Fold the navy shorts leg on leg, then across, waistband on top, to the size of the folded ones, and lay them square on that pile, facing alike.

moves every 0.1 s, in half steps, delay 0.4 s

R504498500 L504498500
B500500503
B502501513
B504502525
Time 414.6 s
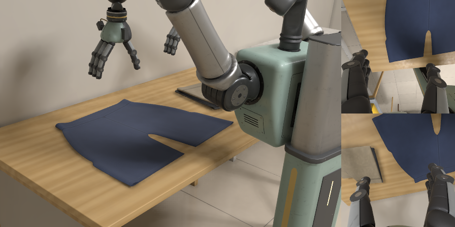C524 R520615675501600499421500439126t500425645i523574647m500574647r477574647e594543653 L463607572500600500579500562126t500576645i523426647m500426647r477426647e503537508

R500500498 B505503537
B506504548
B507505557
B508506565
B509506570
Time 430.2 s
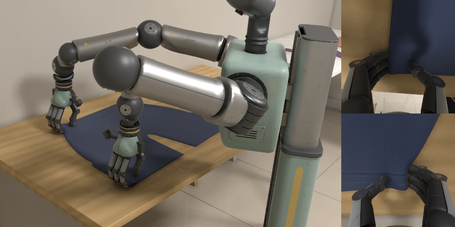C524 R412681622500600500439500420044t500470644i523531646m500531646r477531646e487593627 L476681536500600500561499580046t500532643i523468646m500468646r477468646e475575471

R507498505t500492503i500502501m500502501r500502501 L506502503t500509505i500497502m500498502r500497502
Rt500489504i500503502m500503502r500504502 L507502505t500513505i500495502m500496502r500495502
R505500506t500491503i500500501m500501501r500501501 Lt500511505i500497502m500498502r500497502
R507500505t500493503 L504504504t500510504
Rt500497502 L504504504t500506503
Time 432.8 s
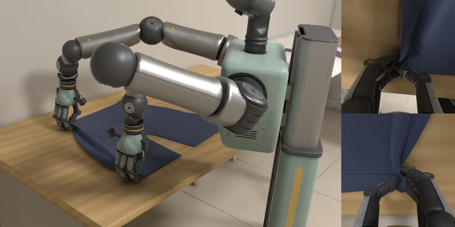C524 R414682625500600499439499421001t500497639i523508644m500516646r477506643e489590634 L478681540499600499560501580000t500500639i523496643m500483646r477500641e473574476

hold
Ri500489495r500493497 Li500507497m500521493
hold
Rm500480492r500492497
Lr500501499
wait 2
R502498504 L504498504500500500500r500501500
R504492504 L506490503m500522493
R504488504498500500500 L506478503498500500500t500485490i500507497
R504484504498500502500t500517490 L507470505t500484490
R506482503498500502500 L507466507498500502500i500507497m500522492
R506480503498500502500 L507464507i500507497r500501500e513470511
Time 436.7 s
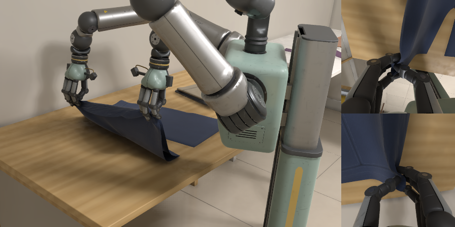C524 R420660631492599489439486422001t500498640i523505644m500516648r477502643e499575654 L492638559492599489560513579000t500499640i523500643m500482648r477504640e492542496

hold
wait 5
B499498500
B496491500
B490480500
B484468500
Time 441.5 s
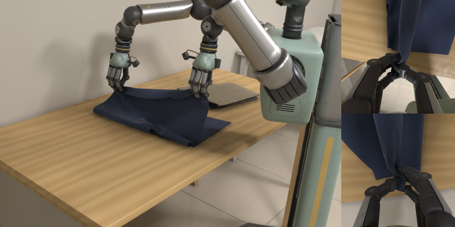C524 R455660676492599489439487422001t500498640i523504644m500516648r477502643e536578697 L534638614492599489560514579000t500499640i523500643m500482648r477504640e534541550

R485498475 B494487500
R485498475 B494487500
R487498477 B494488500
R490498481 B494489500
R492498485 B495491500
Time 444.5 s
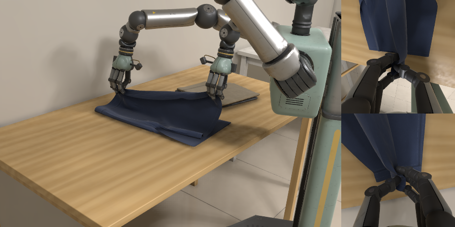C524 R457665679488598483440480422001t500498640i523504644m500516648r477502643e541587698 L551650637487598483559521578000t500499640i523500643m500482648r477504640e543544584

R505510506494500505500 L514534515496502502500
R503510506494500505500 L514534515496500502500
R503510506496500504500 L513534513496500504500
R502510504496500504500 L511532511496500504500
R502510502496500504500 L509532509496500502500e508516539
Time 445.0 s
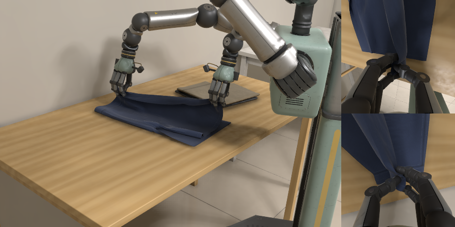C524 R457668681484596479441474423000t500498640i523504644m500516648r477502643e543588708 L554659642484596479559526577000t500499640i523499644m500482648r477504640e543548598

R500508502496500504500 L509530507496502502500e508516537
R500506504496500502500 L509528505496502502500e505518532
R502508502496500502500 L509526505498500502500
R500508500 L508524503498500502500
R500504502498500502500 L506518503
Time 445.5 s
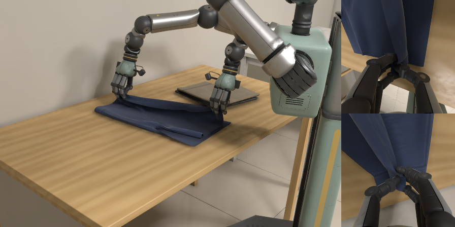C524 R458672682482595476442470424000t500498640i523503644m500516648r477502643e545590716 L556668646482595475557531576000t500499640i523499644m500483648r477504640e544553610

R500500500 L506510501
hold
hold
hold
R498492496498500502500 L499490494498502500500
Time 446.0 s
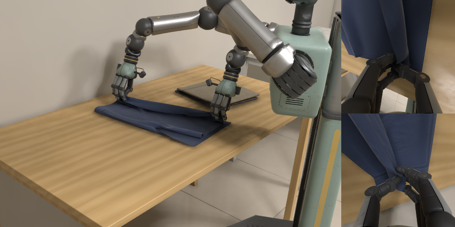C524 R458674683480594473443466425000t500498640i523503644m500516648r477502643e545592719 L557675647480594473557534575000t500499640i523499644m500483648r477504640e545558617

R495490494 L497480488
R495488492498502504500 L495472487498500502500
R495486489498502504500 L492470485498500502500
R495484490496500504500 L492468481496500502500
R493484489 L490464479
R493484489496500502500t500517490 L488464479496502502500
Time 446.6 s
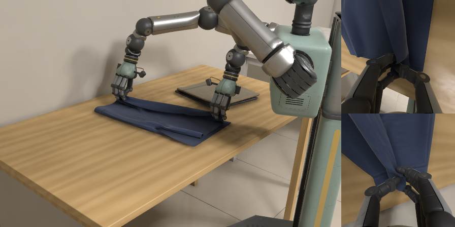C524 R458674683480594472443465425000t500498640i523503644m500516648r477502643e546592719 L556673647479594472557535574000t500499640i523499644m500482648r477504640e546557616

R493484487496500504500 L485462477
R495484489496500504500 L487462473496500502500
R493482487496500504500i500492496m500478491 L485462471496500504500
R492482485494500505500 L483462472496500502500e523464469
R492484485 L481460470496500502500e535456470
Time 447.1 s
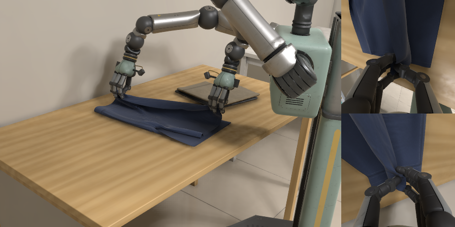C524 R456671681477593470444462426000t500498640i523503644m500516648r477502643e546591719 L554665643478593470556537574000t500499640i523499644m500482648r477504640e547551610

R493484487496500502500 L480460468496500502500e529464469
R492484485494500505500r500494497 L480464468496500502500
R492486485 L476464468496500502500
R493488487496500504500 L476466468496500504500
R492486485496500504500 L478468466496500504500
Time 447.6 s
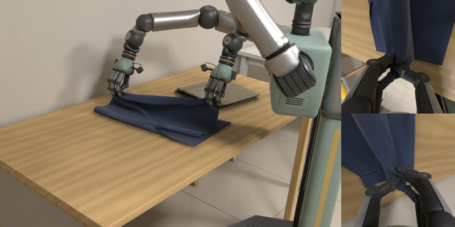C524 R453667678474591466445457428000t500499640i523503644m500517648r477502643e546591719 L548655636475591467555541573000t500499640i523499644m500482648r477504640e551542601

R493486487496500502500r500495498 L478468466496500502500
R492486485496500502500 L478472466496502502500
R493488487496500504500 L478474466496500502500
R493490487496500504500t500517490 L478476468496500502500
R495490489496500502500m500477491 L481476470496500502500
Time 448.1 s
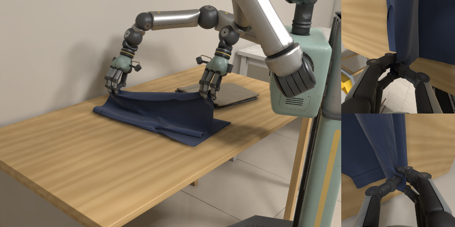C524 R451664674471588463447453430000t500499640i523503644m500517648r477500642e545591719 L542646627473589465554545571000t500499640i523499643m500482648r477504640e555536592

R495492489496500502500 L483478472496500504500
R495492489t500517489i500491496 L483482474
R497492490498500502500m500476490r500496498 L483484476498500502500
R497492492498500502500 L488486479
L495492489
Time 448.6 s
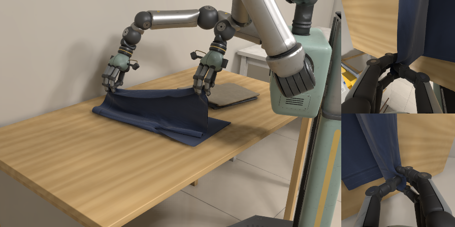C524 R448661670469586460448449432000t500499640i523503644m500517648r477499642e545591717 L535638618471588461554548569000t500499639i523500643m500482648r477504640e557533583

hold
hold
R502498500
hold
hold
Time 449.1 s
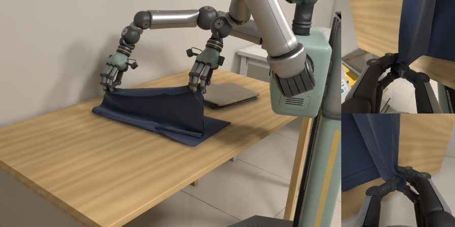C524 R446659668468585458449447432000t500499640i523503644m500517649r477498642e544591716 L531634612470587460553550569000t500499639i523500643m500482648r477504640e558532578

L504498500
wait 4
L502498500
Le505498506
R502496498498500502500 L502496498
R502492498 L500490496e516492500
R502488496498500502500 L497484494e524488497
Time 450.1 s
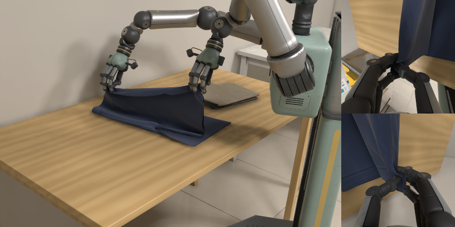C524 R446659668468585458449447433000t500499640i523503644m500517649r477498642e544591715 L531634612470587460553550569000t500499639i523500643m500482648r477504640e558532578

R501484494498500502500 L497482492e524488495
R501484494496500502500t500517489 L495480490e519492492
R499484494496500502500 L495478490
R499482494496500502500 L495478490
R499480492496500502500 L495478489
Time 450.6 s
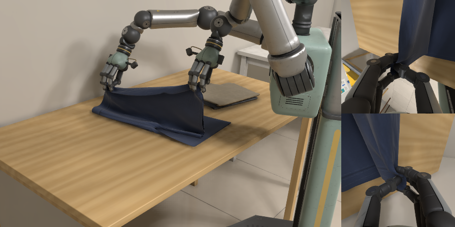C524 R446658667467584457449445433000t500500640i523503644m500517649r477498642e545591716 L530633612470587460553550569000t500499639i523500643m500482648r477504640e562529578

R499480494496500504500 L495476489
R499480494496500504500 L493476491
R501482494496500502500 L493478493
R501484494496500502500 L495480492
R499486494496500502500 L497482492
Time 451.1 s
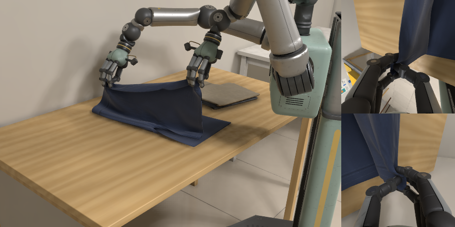C524 R445654666465582454450442435000t500500640i523503644m500517649r477498642e545590717 L528627609470587460553550569000t500499639i523500643m500482648r477504640e566527574

R499488494 L497484492
R502492496498500502500 L497488494
hold
L504498500498500502500
hold
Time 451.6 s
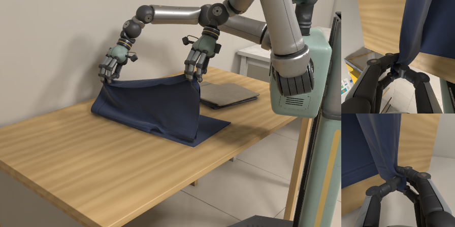C524 R444649664463579452452439437000t500500640i523502644m500517649r477498642e546590719 L526622607470587460553550569000t500498639i523500643m500482648r477504640e569526571

hold
L502498500
hold
hold
hold
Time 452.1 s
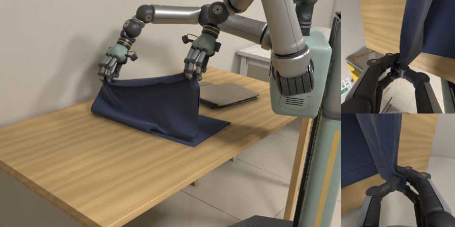C524 R444649664462578451452438438000t500500640i523502644m500517649r477498642e546590719 L525621606469586460552551568000t500498639i523501643m500482648r477504640e570526571

hold
hold
hold
hold
R499496494 L499498494502500500500
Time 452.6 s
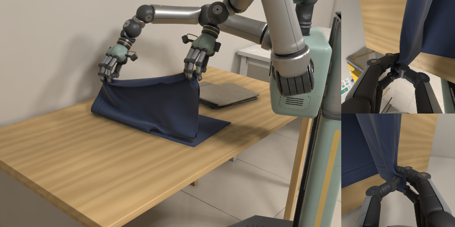C524 R444649664462578451452438438000t500500640i523502644m500517649r477498642e546590719 L525621606469586460552551568000t500498639i523501643m500482648r477504640e570526571

R495496490 L495500489
R492498485498500500500 L490500483502500498500
R490498483 L488502479502500498500
R490498483 L488502479504500500500r500501500
R490498483498500502500 L488500479504500500500
R490498483 L490500479
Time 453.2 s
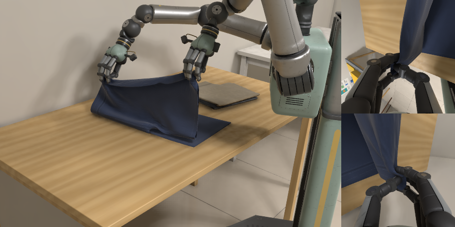C524 R443648663462578451452438438000t500500640i523502644m500517649r477498642e545590717 L525621605469586460553550569000t500498639i523501643m500482648r477504640e569526570

R490498483 L490500483502500498500
R493496487 L490500485e497502490
R495498489498500502500 L493502487
R500500496 L500504496
R504506502 L504508504
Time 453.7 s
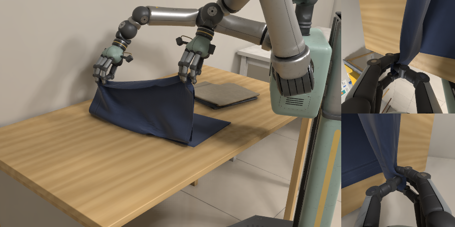C524 R440648658462577449453436439000t500500640i523502644m500517649r477498642e543591711 L520622599471588462553548570000t500498639i523501643m500482648r477505640e568527564

R505508506498500502500 L507512505
R507510505i500492496 L509516507498500502500
R507512505 L509518509
R507512505498500502500 L509520511
R507512507 L511522511498500502500
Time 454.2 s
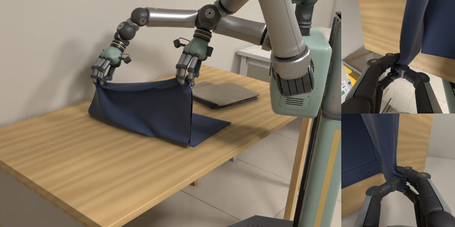C524 R438649656461576449454435439000t500500640i523502644m500517649r477498641e542592709 L519624598472588463554547570000t500498639i523501642m500482648r477505640e567528562

R509512509496500502500 L513524513
R509514509t500517489 L516522516498500502500
R509514511m500475490 L516524518
R511512509498498502500 L516524518498502502500
R511514511496500502500 L518526518
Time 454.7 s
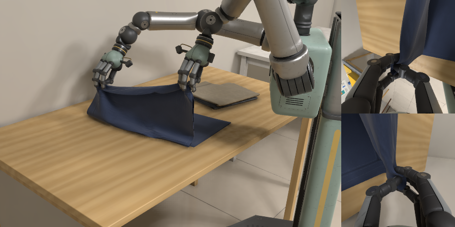C524 R439653658460575448455434440000t500500640i523502643m500517649r477498641e543594713 L521630600470587461553549569000t500498639i523501642m500482648r477505640e563529566

R511514513 L520524520498500500500
R511514513498500502500 L520524522
R509512511 L520522522498500502500
R509512511498500502500 L520522522498500502500e495508543
R509508511 L518520520e496508541
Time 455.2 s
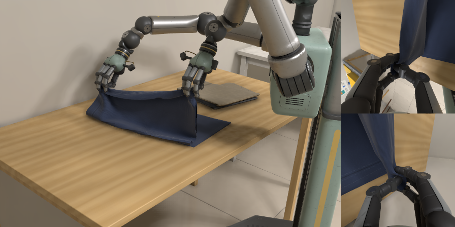C524 R441657660459573446456432442000t500500640i523501643m500518649r477498641e545598720 L524636605469586460552551568000t500498639i523502642m500482648r477505640e560531574

R511508509498500500500 L518518520500500502500e494510535
R509508509498500500500 L516516516
R509508507 L513512513498500500500
L509506507
hold
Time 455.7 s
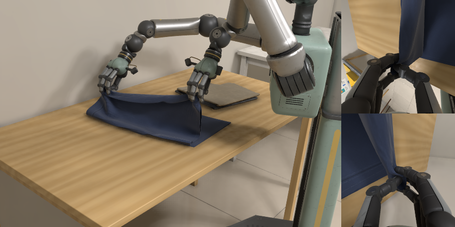C524 R443661663457572445457430443000t500500640i523501643m500518649r477498641e547601726 L529643611468585458552553567000t500498639i523502642m500482648r477505640e558532585

hold
hold
hold
hold
hold
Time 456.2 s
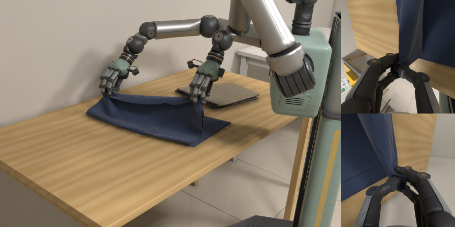C524 R445663665457571444457430444000t500500640i523501643m500518649r477498641e548603728 L532646615467584457551554567000t500498639i523502642m500482648r477505640e557534590

hold
R501498494500498502500 L502498496 B500500499
R498498486 L503498492500498500500 B500500496
R495498476500498500500 L502500486500496500500 B499500492
R493498469500496500500 L502500482500496500500 B498499488
R494498460500494500500 L502498478500494502500 B498499485
R491496455500492500500 L501496476500494502500 B499499483
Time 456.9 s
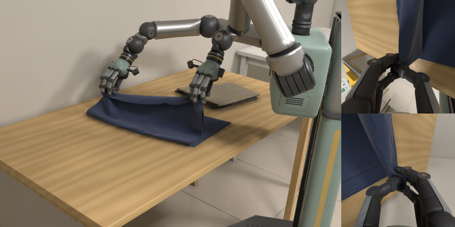C524 R445662665457571444457430443000t500500640i523501643m500518649r477498641e548603728 L532645614467584457551554567000t500498639i523502642m500482648r477505640e557534590

R488498449500492500500 L501498474500494500500 B498499481
R486498443500492500500 L501500470500492500500 B498499479
R488500443500492500500 L503500470500490500500 B498499479
R488498443500492502500 L503498468500490500500 B498499479
R490498445500492502500e481500440 L501498470500492500500 B497499479
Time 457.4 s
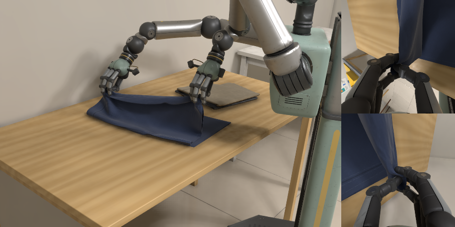C524 R444662665458571444457430443000t500500640i523501643m500518649r477498641e550603724 L532645614467584457551554567000t500498639i523502642m500482648r477505640e555534590

R490496447500492500500e483496433 L501498472500492500500 B498499479
R491496453500494500500 L503498474500494500500 B498499482
R492498461500494502500 L502498478500494500500 B498499485
R494498466 L502498482 B499500487
R497498474500496500500 L502498486500496500500 B499500489
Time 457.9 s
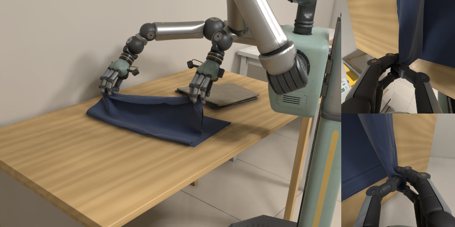C524 R445663665457571444457429444000t500500640i523501643m500518649r477498641e553602715 L531646614467584457551554567000t500498639i523502642m500482648r477505640e552534591

R498500484 L501498492 B499500493
R501498492
L504498500
hold
hold
